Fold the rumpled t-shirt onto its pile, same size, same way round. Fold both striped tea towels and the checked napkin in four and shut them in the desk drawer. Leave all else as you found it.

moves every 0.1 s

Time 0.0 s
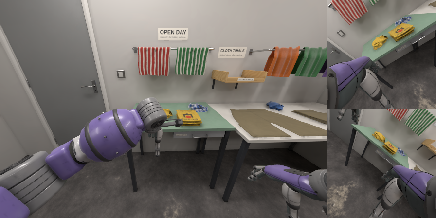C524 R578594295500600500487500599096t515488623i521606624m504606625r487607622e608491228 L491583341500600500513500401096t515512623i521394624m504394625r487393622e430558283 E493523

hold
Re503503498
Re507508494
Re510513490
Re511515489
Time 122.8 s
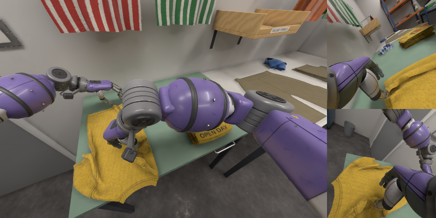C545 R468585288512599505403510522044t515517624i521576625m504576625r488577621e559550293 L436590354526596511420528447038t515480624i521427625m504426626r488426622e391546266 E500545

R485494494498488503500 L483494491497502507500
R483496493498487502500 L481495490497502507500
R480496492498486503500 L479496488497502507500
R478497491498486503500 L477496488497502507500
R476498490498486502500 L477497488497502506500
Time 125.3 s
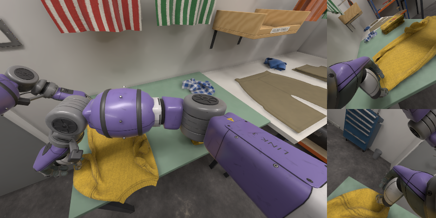C545 R426595273500600500407500464024t516529624i521567625m504568625r488570621e521550290 L404597336500600500410500456030t515475624i521431626m504430625r488430622e383540256 E500545

R495522501 L499518499
R497521500500499500500 L500518500
R498517500 L500515500
R499513500 L500511500
L500506500
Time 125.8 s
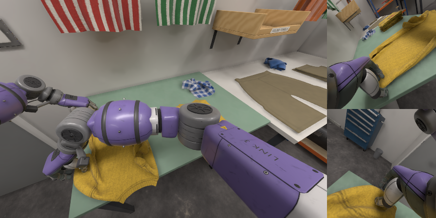C545 R425604274500600500407500463030t515524624i521569626m504570626r488570621e520555288 L404604336500600500410500457030t515476624i521431625m504431625r488430622e384543257 E500545

R501503500
hold
Li500499500
Rt500503500i500496500m500497500r500498500 Lt500497500i500503500m500502500r500503500
R501502501t500505500i500494500m500494500r500495500 L500502500t500494500i500505500m500505500r500505500
R502502502i500494500 L501502501r500505500
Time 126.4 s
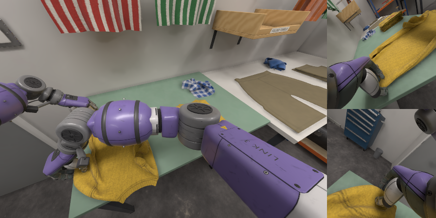C545 R425604274500600500407500463024t515526624i521565626m504566626r488567621e520555288 L405604336500600500410500456023t515472624i521434626m504434625r488433622e384543257 E500545

R503502502t500505500i500493500m500494500r500495500 L502502501t500495500i500505500m500505500r500506500
R503502502t500505500i500493500m500494500r500495500 L502502501t500496500i500505500m500505500r500505500
R503502502t500504500i500493500m500494500r500495500 L502502501t500496500i500505500m500505500r500506500
R503502502t500504500i500493499m500494499r500495500 L502502501t500496500i500506500m500505500r500506500
R504503502t500505500i500493499m500494499r500495500 L502502501t500495500i500506500m500505500r500506500
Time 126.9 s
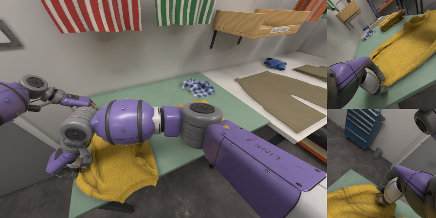C545 R426603274500600500407500463008t515532624i521554626m504557625r488559622e521555288 L406604337500600500410500456010t515466625i521441626m504441625r488442622e384543258 E500545

R504502502i500494500m500495500r500495500 L502502501t500495500i500506500m500505500r500506500
R504502502t500504500i500495500m500496500r500495500 L503502501t500495500i500507500m500505500r500506500
Rt500504500i500495499m500495500r500495500 L503503501t500495500i500507500m500505500r500506500
R502502501t500504500m500495500r500495500 L501503501t500495500i500507499m500505500r500506500
Rt500505500i500497499m500495500r500495500 Lt500493500i500506498m500505500
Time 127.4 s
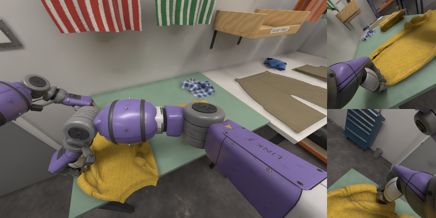C545 R428603275500600500407500463000t515537625i521551626m504551626r488552622e523556289 L407604338500600500410500456000t515462626i521448626m504448626r488451622e385544259 E500545

Rt500507498i500493498m500498499r500494500 L500502500t500496499m500506500r500503499
Rt502521492i498485494m500494496 Lt500494498m500501499
Rt504533484i497478489m501490493 Lt502481493i499511496m501504497
Rt505536482i497475488m501488494 Lt503468486i498517492m501507495
Lt505460480i497523489m501510495
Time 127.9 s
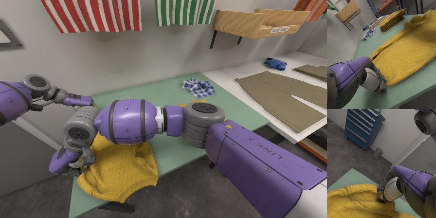C545 R428603275500600500407500463000t515538625i522550626m505550626r488547622e523556289 L407604338500600500410500456000t515461625i521450626m504450625r488453621e385544259 E500545

Rt505535482
hold
hold
R502498501500500501500e503497503 L500500500
R503494502499500502500e506496504 L500497500499501501500
R505488503499500502500 L501493501
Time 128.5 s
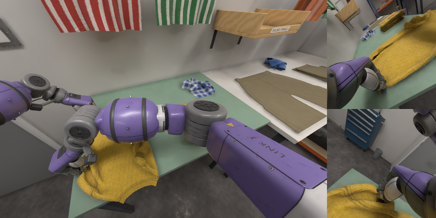C545 R428602275499600500407499463000t515538624i522549625m505550626r488546622e524554289 L407603338499600500410499457000t514461625i521450625m505450625r488453621e385543258 E500545

R506483503498500503500i496478489 L503491502499500502500m500510494
R508482504498500504500 L504490502499499503500
R509483504498500504500 L505490502499500503500
R511484505498500505500e518493506 L506491503499500503500m503511494
R513486506497500506500e522488508 L507492503499500503500i498519490
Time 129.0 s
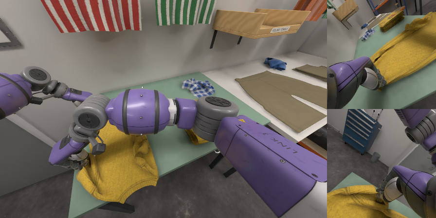C545 R432593277492600496408491463000t515538624i522549625m505550626r488546622e531553292 L409598339495600498410494457000t512453623i521453624m502448626r488453621e385541260 E500545

R515488507497500506500 L508493504498500503500
R516490507497500506500 L509494505498500503500
R517491507497500506500 L510495505499500503500e504493508
R517493508497500505500 L510496505499500503500
R514495506498500504500 L509497504499500503500
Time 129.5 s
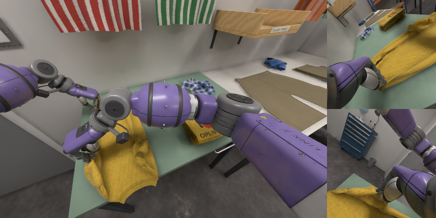C545 R440588281481598491409479464000t515538625i522549625m505550626r488546622e544553294 L414595341489599495411488457000t513453623i521453625m504448626r488453621e387538264 E500545

R510497504499500503500 L507499503
R506499502
R502500501
L500499500
hold
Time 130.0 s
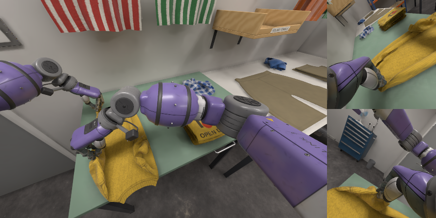C545 R443587282478597491410476464000t515538625i522549625m505550626r488546622e548554293 L416595342488599495411486457000t513453623i521453625m504448626r488453621e388538265 E500545

hold
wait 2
R504500502499500502500 L502501501499500501500
R508501504498500503500 L504501502
R513502506498500505500 L508501504499500502500
R516504507497500506500 L509502504499500503500
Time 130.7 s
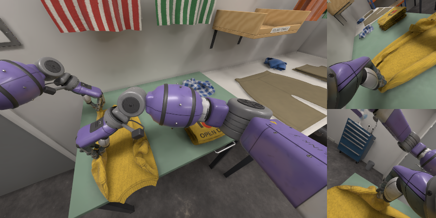C545 R445587283475596489411473464000t515538625i522549625m505550626r488546622e552557292 L417595342486599494411485457000t513453623i521453625m504448626r488453621e389538266 E500545

R518505508497500507500 L510503505499500503500
R518506508497500507500 L510504505499500503500
R517508507497500507500 L509504504499500503500
R516510507497500507500 L508504504499500503500
R515512506497500506500 L508505504499500502500
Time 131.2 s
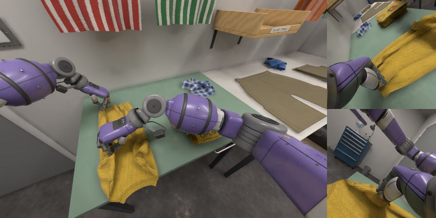C545 R455591287462591484415459466000t514538625i522548625m505550626r488546622e563566287 L422597345480598491412479458000t513453623i521453625m504448626r488453621e393538270 E500545

R513513506497500505500 L507507503499500502500
R511514505498500504500e510510491 L506508503499500502500
R510516505498500503500 L505507503499500502500
R508514503499500503500 L504506502499500502500
R506510502499500502500 L503505501
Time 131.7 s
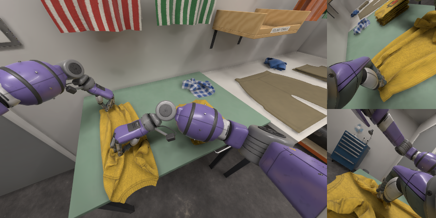C545 R460597289456587480419452468000t514538625i522548625m505550626r488546622e568572281 L425600346477597490413475458000t513453623i521453625m504448626r488453621e396539274 E500545

R503505501 L501502500500500501500
hold
hold
hold
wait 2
R503500502501500499500 L502501501501500499500
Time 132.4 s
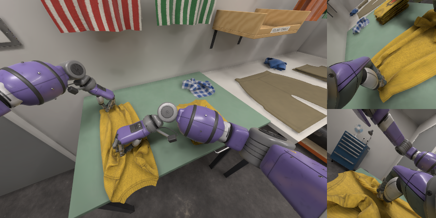C545 R461599289455587480419450468000t514538625i522548625m505550626r488546622e568573280 L425601346476597490413474458000t513453623i521453625m504447626r488453621e396539274 E500545

R507501505502500497500 L504501502501500497500
R509501506502500496500 L505501503501500496500
R508501505501500496500 L505500503501500497500
R505501502501500497500 L503500501501500498500
hold
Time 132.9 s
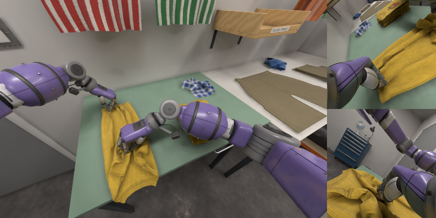C545 R465600292460590482416456467000t514538625i522548625m505550626r488546622e570571281 L428601347481598491412479458000t513453623i521453625m504447626r488453621e396540274 E500545

hold
R500500501
Rr500501500 Lt506470483i497519490
R500499500500500499500t504524489i498489495m499496496r499506501 L500500500501500499500t505482490i498510495m500506496r499494501
R500499500501500498500t501503497i499506500m499510499r499517502 L501500501501500498500t503505499i500492500m500492499r499483502
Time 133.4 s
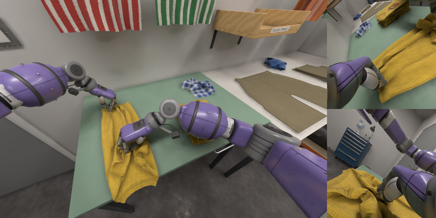C545 R465599292461590483416457467000t514539624i522549625m505551625r487550622e570570282 L428601347482598492412480458000t513453623i520451625m504447626r487450622e396541273 E500545

R500499500501500497500t501487500i499519500m499517500r500519500 L501500501501500498500t502519501i500483500m500484499r499480501
R501499500501500497500t501483501i499519501m500515500 L502500501501500498500t502524502i501482500m500484499r500486500
R501499500501500498500t501482501i499518499m500513500r501507498 L501499500501500497500t502521502i500484501m500488500r501492499
R501499500501500498500t500493501i500507500m500506500r500506499 L501499500501500497500t500510500m500495500r501495499
R500499500501500497500t500499500r500504500 L501499501501500497500t500502500m500499500
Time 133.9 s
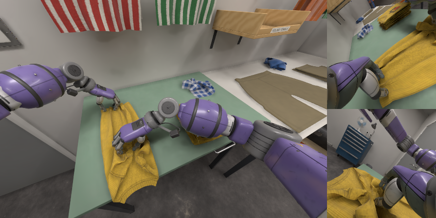C545 R465599292465592485414462466033t515522625i521571625m504570625r488569621e570568283 L429601348487599494411485457032t515477624i521430626m504429625r487431622e395541273 E500545

R500498500501500497500i500499500 L502500501501500497500
R501499500501500497500 L501500501501500498500
R501499500501500498500 L501500500501500498500
R500499500501500499500
hold
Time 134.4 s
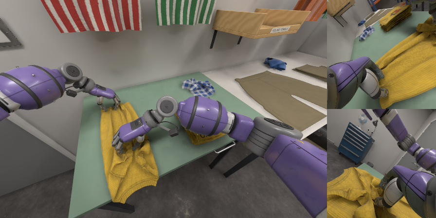C545 R466599292468594486413466466031t515524624i521570625m504570625r488570622e570566284 L429601348490599495410489457031t515476624i521430626m504430625r487430621e395542272 E500545

hold
R500494500501500498500 L501495500501500498500
R500487500502500496500 L501488500502500497500
R499479500503500493500e497477512 L500481500502500495500
R500475500503501491500e495471514 L500476499503499494500
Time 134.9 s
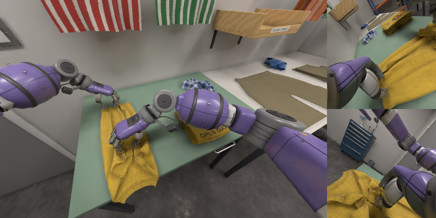C545 R466592292475596490410473465031t515524624i521570625m504570625r488570622e569561287 L430595348496600498410495457031t515476624i521430626m504430625r487430621e393541271 E500545

R501476501503503491500e496471512 L499475496502497495500
R504480501503505491500 L497474493501495497500
R507485503503506492500 L494476490501494498500
R510488504502506493500 L490478486500493499500
R512490506502506494500 L486481483500493500500
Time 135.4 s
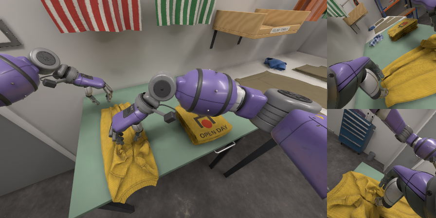C545 R470584294489599496404489473031t515524624i521570625m504570625r488570622e569548292 L427582343500600500415500448031t515476624i521430626m504430625r487430621e387537263 E500545

R514492506501506495500 L484484481500494500500e484489477
R515495507501506495500 L483487481500495500500
R514496506501505496500 L482489480500495500500
R514497507502505496500 L481490479499495500500
R515498507501504496500 L481492479499496500500
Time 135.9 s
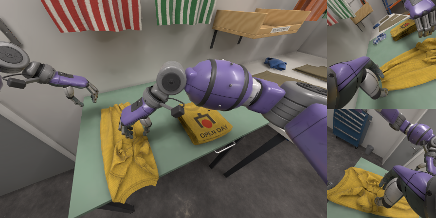C545 R478581298497600499402497482031t515524624i521570625m504570625r488570622e574543291 L417576332499600500420500440031t515476624i521430626m504430625r487430621e379533250 E500545

R512499505501503497500 L485495484500497500500
R509499504501503498500 L490497489500498500500
L495499494
R502500501500500499500
hold
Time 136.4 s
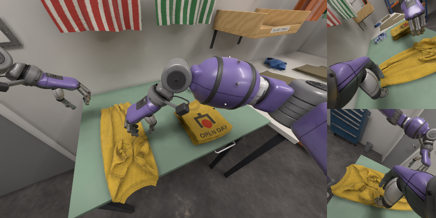C545 R481581299500600500401500485031t515524624i521570625m504570625r488570622e576542290 L413575328499600500422500438031t515476624i521430626m504430625r487430621e377532244 E500545

L500500500
R500501500t500497500i500503500m500503500r500503500
R500505500500498500500t500494500i500506500m500506500r500506500
R502510500500496500500r500506500
R503516500500493500500
R504520500500491500500
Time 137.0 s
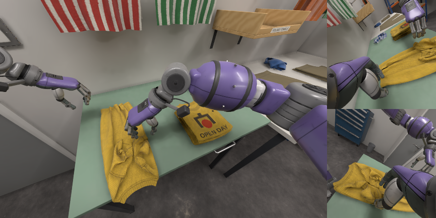C545 R482583299500600500402500481042t515519624i521575625m504575625r488576622e576544290 L413575328499600500422500438031t515476624i521430626m504430625r487430621e377532244 E500545

R503522499500490500500e499510498
R501522500500492500500e497509499
R500523500500495500500e498511498
R499523500e498511498
R499518499
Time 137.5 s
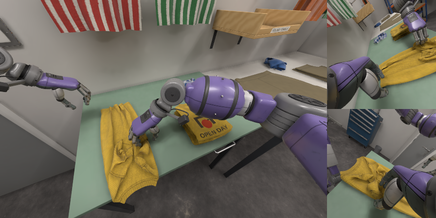C545 R483595299500600500405500468043t515518624i521576625m504576625r488577622e575550289 L413575328499600500422500438031t515476624i521430626m504430625r487430621e377532244 E500545

R499513499
hold
R500502500
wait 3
Rt500506500i500496500m500495500r500495500
hold
